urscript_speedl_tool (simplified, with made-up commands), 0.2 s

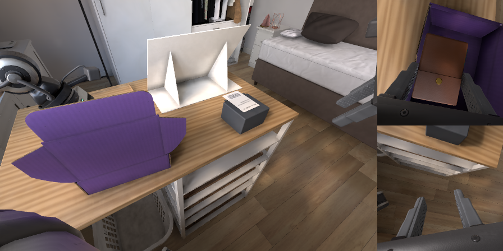R 318 206 256, -11 93 36, 54 -25 81, 44. L -205 309 297, 42 89 19, 40 1 -92, 67. Base. Head 22 44. Camera 1236, 0 69 72, 100 0 0

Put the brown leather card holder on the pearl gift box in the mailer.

right: speedl(in_tool([0.000, 0.000, 0.000, 0.00, 0.00, 0.00]), a=5)
right: rq_move(152)
left: speedl(in_tool([-0.091, 0.065, 0.179, -0.01, -0.03, 0.05]), a=5)
left: rq_move(121)
set_base([0.000, 0.000, 0.00])
set_head([0.00, 0.00])
